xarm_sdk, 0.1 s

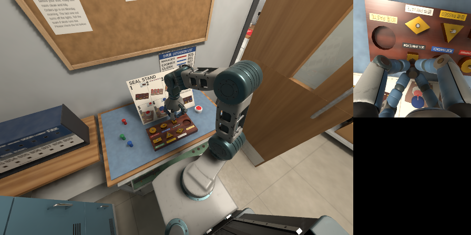R 433 -60 114, 0 2 -100, 59 81 1, 20, tips 0 -19 157, 21 0 157, 0 20 158, -19 0 157. Base. Head -26 52. Camera 7 130 693, 55 -27 -79, -44 -90 0
arm.set_servo_cartesian([432.5, -60.1, 113.6, 179.3, -0.5, 144.1])
arm.set_gripper_position(107)
arm.move_thumb(0.0, -18.7, 157.2)
arm.move_index(20.7, 0.0, 157.2)
arm.move_middle(0.0, 20.4, 157.6)
arm.move_ring(-18.7, 0.0, 157.1)
base.move(0.0, 0.0, 0.0)
head.move(-26.0, 52.2)

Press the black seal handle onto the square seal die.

arm.set_servo_cartesian([432.1, -61.0, 103.6, 179.1, -0.7, 144.0])
arm.set_gripper_position(28)
arm.move_thumb(0.0, -8.5, 152.4)
arm.move_index(5.5, 0.0, 149.4)
arm.move_middle(1.0, 4.3, 149.6)
arm.move_ring(-4.6, 0.0, 150.1)
